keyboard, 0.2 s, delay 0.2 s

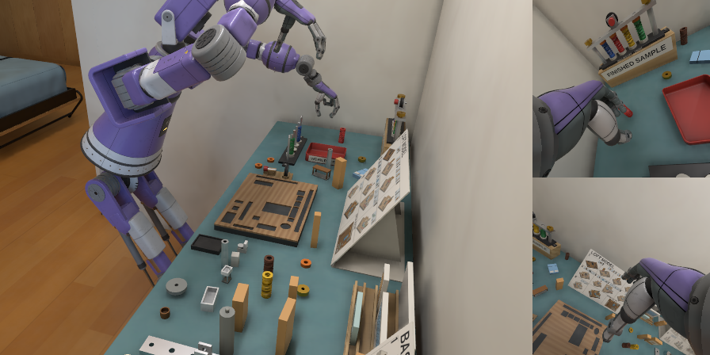R 100 248 1188, 0 100 0, 96 0 -27, 96, tips 15 -12 123, 21 106 124, 4 106 125, -13 107 122. L 284 619 1750, -1 100 -1, -100 -1 -2, 36, tips 15 -22 124, 24 -72 126, 7 -73 125, -10 -40 66. Base. Camera 1552, 3 47 88, 100 -6 0

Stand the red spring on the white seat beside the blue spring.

L> d25 f3 w8 q4
